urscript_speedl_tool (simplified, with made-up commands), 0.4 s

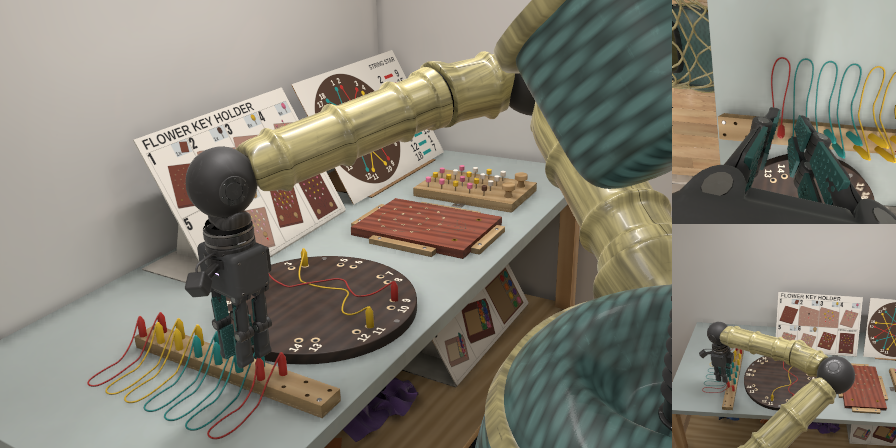R -157 531 870, 1 100 0, -70 1 71, 23. Camera 618, -3 39 92, 100 6 0

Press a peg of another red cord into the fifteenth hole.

speedl(in_tool([0.002, 0.001, 0.077, 0.00, 0.00, 0.00]), a=5)
rq_move(203)
